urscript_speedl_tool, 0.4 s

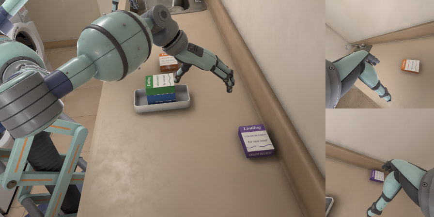R 65 442 590, 3 99 12, 97 0 -22, 96, tips 15 -24 116, 21 118 117, 4 118 118, -13 118 115. L -187 403 1042, 0 100 0, -67 0 -74, 96, tips 15 12 123, 21 -106 124, 4 -106 125, -13 -107 122. Camera 650, -7 66 75, 100 10 0

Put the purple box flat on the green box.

speedl(in_tool([-0.015, 0.110, 0.053, -0.09, 0.08, 0.71]), a=5) # right
rq_move(0) # right
set_thumb([0.000, 0.000, 0.000]) # right
set_index([0.000, 0.000, 0.000]) # right
set_middle([0.000, 0.000, 0.000]) # right
set_ring([0.000, 0.000, 0.000]) # right
speedl(in_tool([0.000, 0.000, 0.000, 0.00, 0.00, 0.00]), a=5) # left
rq_move(0) # left
set_thumb([0.000, 0.000, 0.000]) # left
set_index([0.000, 0.000, 0.000]) # left
set_middle([0.000, 0.000, 0.000]) # left
set_ring([0.000, 0.000, 0.000]) # left
